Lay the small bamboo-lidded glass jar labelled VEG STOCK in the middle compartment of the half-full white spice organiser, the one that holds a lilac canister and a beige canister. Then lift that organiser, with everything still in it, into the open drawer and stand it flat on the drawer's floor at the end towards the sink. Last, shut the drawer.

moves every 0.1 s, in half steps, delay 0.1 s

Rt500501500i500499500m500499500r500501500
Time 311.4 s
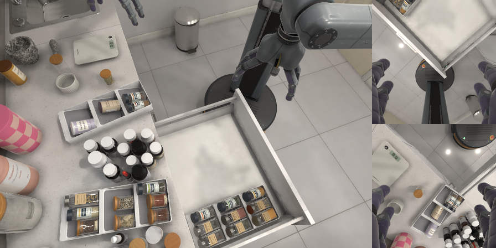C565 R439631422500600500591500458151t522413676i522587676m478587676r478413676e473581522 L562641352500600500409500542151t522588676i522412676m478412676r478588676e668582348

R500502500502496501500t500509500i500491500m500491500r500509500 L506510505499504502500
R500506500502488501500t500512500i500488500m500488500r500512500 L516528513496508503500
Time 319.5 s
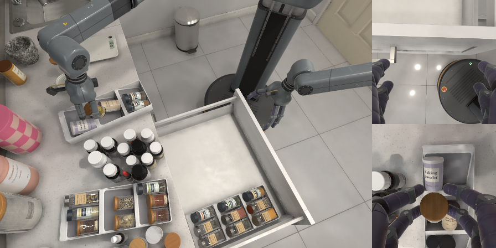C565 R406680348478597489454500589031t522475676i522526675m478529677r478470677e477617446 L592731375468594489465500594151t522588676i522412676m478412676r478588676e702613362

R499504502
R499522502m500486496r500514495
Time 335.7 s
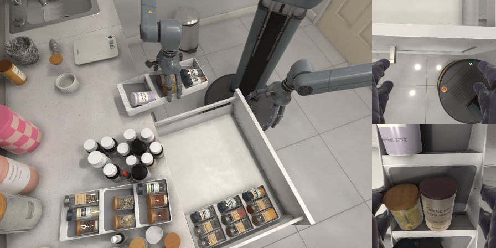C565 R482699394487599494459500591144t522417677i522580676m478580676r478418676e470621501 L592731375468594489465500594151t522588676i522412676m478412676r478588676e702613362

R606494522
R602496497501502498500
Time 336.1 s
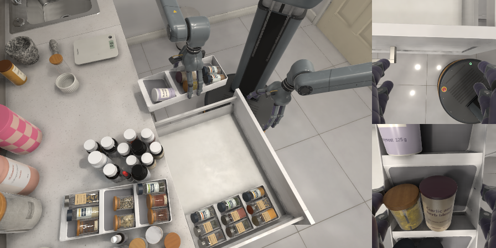C565 R504699396486599495461500592144t522417677i522580676m478580676r478418676e471625499 L592731375468594489465500594151t522588676i522412676m478412676r478588676e702613362

R566496426499502497500
R551496416499502497500
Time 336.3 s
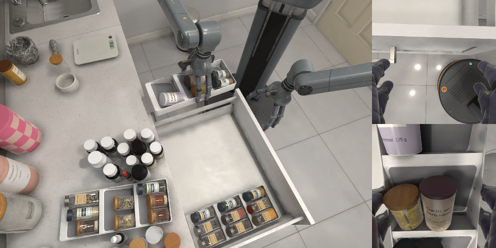C565 R512699389487599495462500593144t522417677i522580676m478580676r478418676e474633491 L592731375468594489465500594151t522588676i522412676m478412676r478588676e702613362

R540494411499502497500
R537494409498502499500e541542409
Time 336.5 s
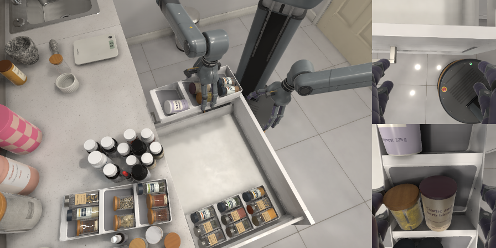C565 R517699380487599496463499593144t522417677i522580676m478580676r478418676e477640481 L592731375468594489465500594151t522588676i522412676m478412676r478588676e702613362

R537494409
R536498411498502499500
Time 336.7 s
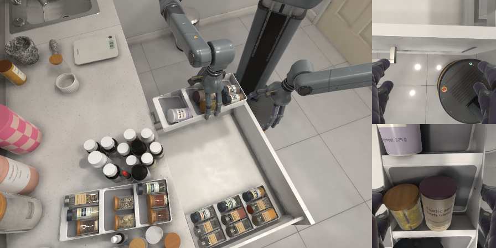C565 R521699370487599496464499593144t522417677i522580676m478580676r478418676e482644470 L592731375468594489465500594151t522588676i522412676m478412676r478588676e702613362

R533502411e533500416
R531524421496502498500e526492430
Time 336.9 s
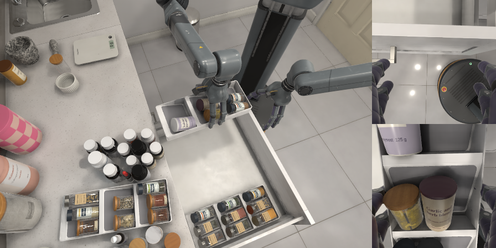C565 R524700360487599497465498594144t522417677i522580676m478580676r478418676e487647460 L592731375468594489465500594151t522588676i522412676m478412676r478588676e702613362

R523546436e528500449
R514568462
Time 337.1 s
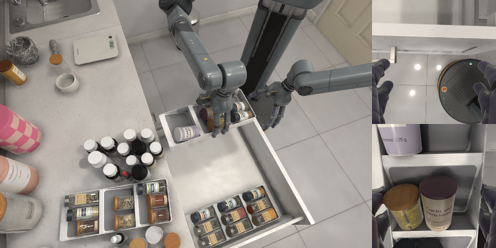C565 R527704351487599497466498594144t522417677i522580676m478580676r478418676e490646451 L592731375468594489465500594151t522588676i522412676m478412676r478588676e702613362

R507578486
R501584498
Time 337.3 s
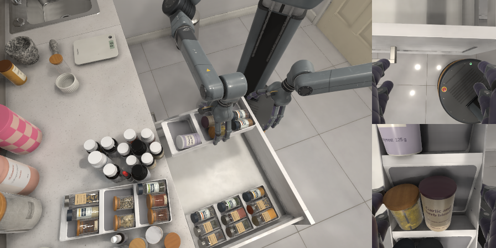C565 R529712347487599497466499594144t522417677i522580676m478580676r478418676e494647447 L592731375468594489465500594151t522588676i522412676m478412676r478588676e702613362

R501586503
R500586504
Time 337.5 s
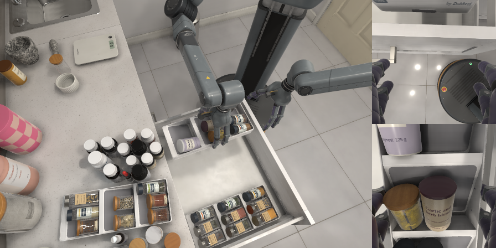C565 R529722347487599497466499594144t522417677i522580676m478580676r478418676e496649447 L592731375468594489465500594151t522588676i522412676m478412676r478588676e702613362

R498584504
R501584503
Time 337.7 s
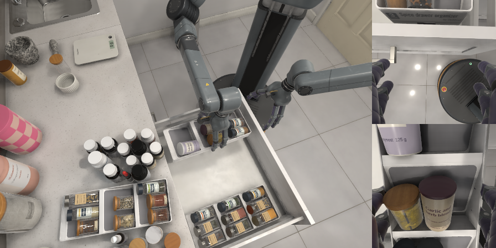C565 R529732347487599496466499594144t522417677i522580676m478580676r478418676e497651448 L592731375468594489465500594151t522588676i522412676m478412676r478588676e702613362

R501578503
R500564504i500463504r500541504
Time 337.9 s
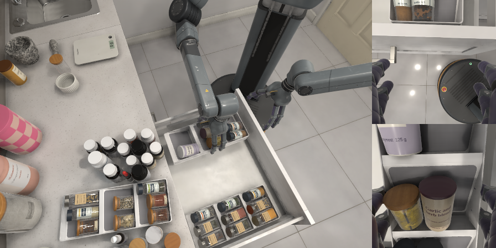C565 R529741347487599496466499594144t522417677i522580676m478580676r478418676e500653447 L592731375468594489465500594151t522588676i522412676m478412676r478588676e702613362

R501546503e518516504
R499530502
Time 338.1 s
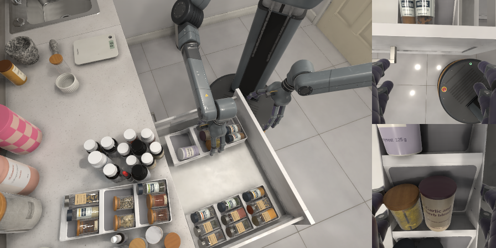C565 R529748347487599496466499594144t522417677i522580676m478580676r478418675e502655447 L592731375468594489465500594151t522588676i522412676m478412676r478588676e702613362

R501524503
R499518502
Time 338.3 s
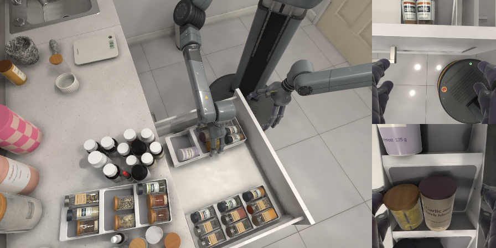C565 R529752347487599496466499594144t522417677i522580676m478580676r478418675e504657447 L592731375468594489465500594151t522588676i522412676m478412676r478588676e702613362

R501514503
R500506500
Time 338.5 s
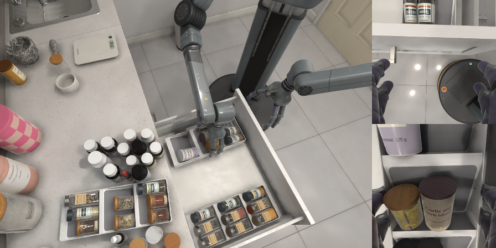C565 R529755347487599496466500594144t522417677i522580676m478580676r478418675e505657447 L592731375468594489465500594151t522588676i522412676m478412676r478588676e702613362

hold
hold
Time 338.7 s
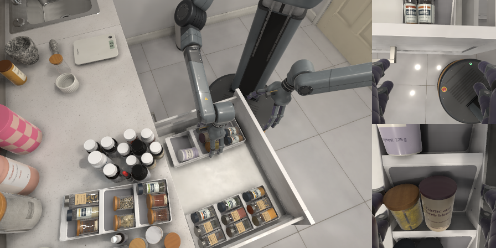C565 R529755347487599496466500594144t522417677i522580676m478580676r478418675e505657447 L592731375468594489465500594151t522588676i522412676m478412676r478588676e702613362

hold
hold
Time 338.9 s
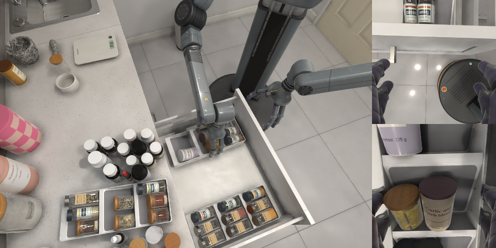C565 R529755347487599496466500594144t522417677i522580676m478580676r478418675e505657447 L592731375468594489465500594151t522588676i522412676m478412676r478588676e702613362

R500496500
hold
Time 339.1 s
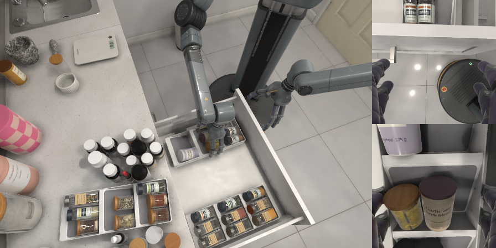C565 R529755347487599496466500594144t522417677i522580676m478580676r478418675e505657447 L592731375468594489465500594151t522588676i522412676m478412676r478588676e702613362

hold
hold
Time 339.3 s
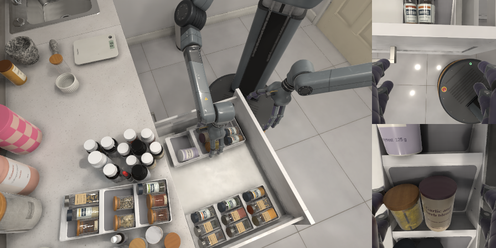C565 R529755347487599496466500594144t522417677i522580676m478580676r478418675e505657447 L592731375468594489465500594151t522588676i522412676m478412676r478588676e702613362

R500494500
hold
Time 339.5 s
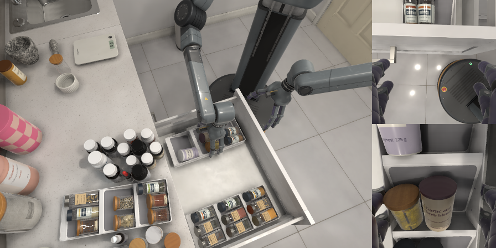C565 R529755347487599496466500594144t522417677i522580676m478580676r478418675e505657447 L592731375468594489465500594151t522588676i522412676m478412676r478588676e702613362

hold
hold
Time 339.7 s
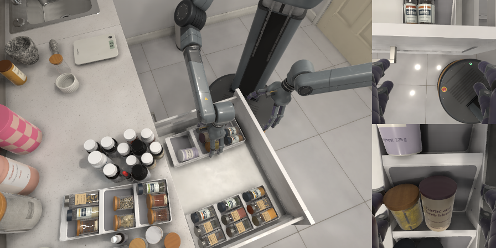C565 R529755347487599496466500594144t522417677i522580676m478580676r478418675e505657447 L592731375468594489465500594151t522588676i522412676m478412676r478588676e702613362

hold
R500500500500500500500t500511503i500479504m500479504r500523505
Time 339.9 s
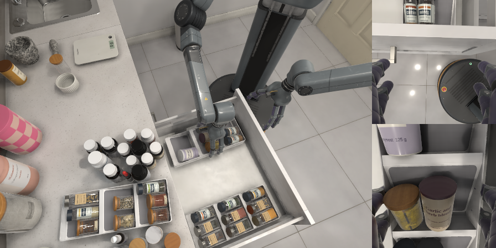C565 R529755347487599496466500594144t522417677i522580676m478580676r478418675e505657447 L592731375468594489465500594151t522588676i522412676m478412676r478588676e702613362

Rt500501501i500498501m500498501r500502501
Rt500499500i500501500m500501500r500499500
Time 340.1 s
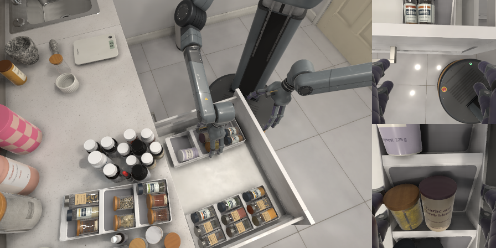C565 R529755347487599496466500594145t522417676i522581676m478581676r478418675e505657447 L592731375468594489465500594151t522588676i522412676m478412676r478588676e702613362

Rt500498500i500502500m500502500r500498500
Rt500497500i500503501m500502501r500497501
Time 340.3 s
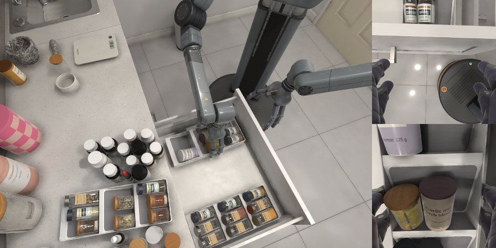C565 R529755347487599495466500594149t522414676i522583676m478583675r478416675e505657447 L592731375468594489465500594151t522588676i522412676m478412676r478588676e702613362

R501500503t500494498i500507499m500507499r500493499
Rt500490495i500509497m500511497r500490497
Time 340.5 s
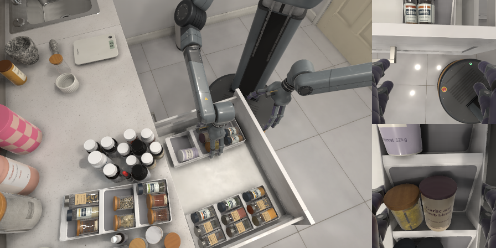C565 R529755347487599495466500594151t522412676i522586676m478586676r478413675e505657447 L592731375468594489465500594151t522588676i522412676m478412676r478588676e702613362

Rt500495497
Rm500504498r500497498
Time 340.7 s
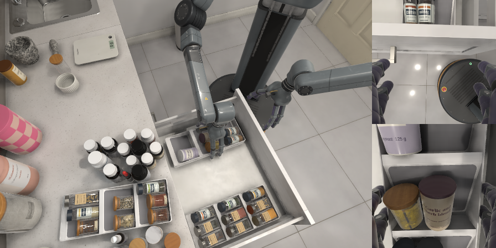C565 R529755347487599495466500594151t522406673i522591674m478593674r478407673e505657447 L592731375468594489465500594151t522588676i522412676m478412676r478588676e702613362

Rm500500499
Rm500499500r500501500
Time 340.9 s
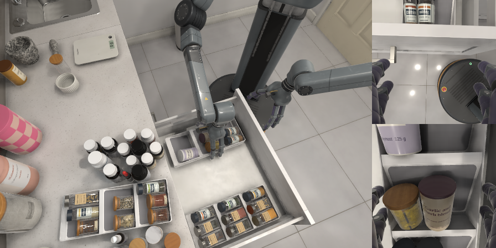C565 R529755347487599496466500594151t522406673i522593673m478594673r478405672e505657447 L592731375468594489465500594151t522588676i522412676m478412676r478588676e702613362

hold
R500492500
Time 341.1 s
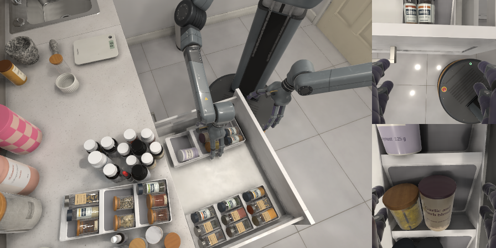C565 R529755347487599496466500594151t522406673i522593673m478594673r478406672e505657447 L592731375468594489465500594151t522588676i522412676m478412676r478588676e702613362

R500478500
R500460500
